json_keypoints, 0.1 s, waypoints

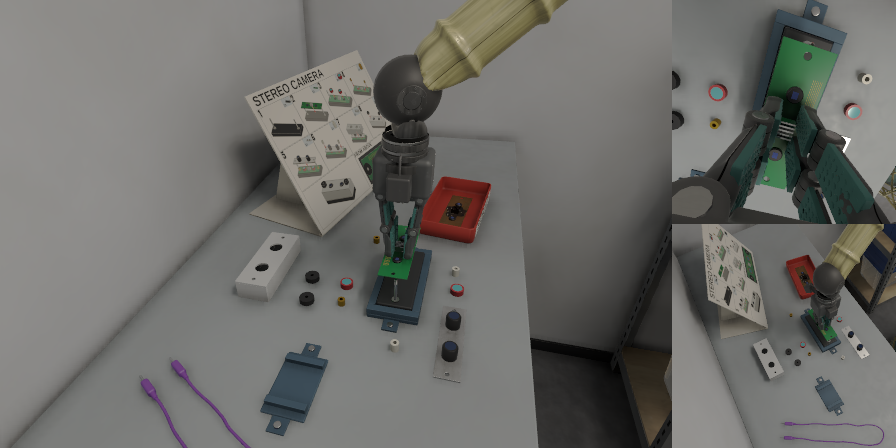R 790 -112 101, 1 0 -100, -99 -17 -1, 15. Camera 610 433 498, 40 -74 -54, -89 -45 -5
{"arm": {"points": [789.1, -111.8, 221.3, 807.1, -108.7, 101.4, 772.3, -114.6, 101.2]}}

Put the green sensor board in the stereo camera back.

{"arm": {"points": [786.9, -120.4, 212.6, 802.0, -118.2, 92.6, 772.8, -123.2, 92.5]}}
